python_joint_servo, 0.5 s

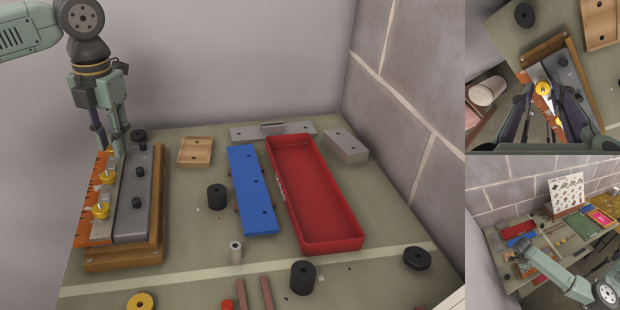R joints -46 106 87 77 75 97 -40, 811 58 80, 0 0 -100, 12 -99 0, 32. Torso joints 618. Base. Camera 391 -442 484, 71 39 -59, 47 -88 -3
arm.servo_j([-0.795, 1.843, 1.511, 1.346, 1.316, 1.687, -0.696])
arm.gripper.move(0.032)
torso.move(0.618)
base.move(0.000, 0.000, 0.000)

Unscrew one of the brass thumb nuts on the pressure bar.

arm.servo_j([-0.790, 1.794, 1.449, 1.345, 1.378, 1.737, 0.476])
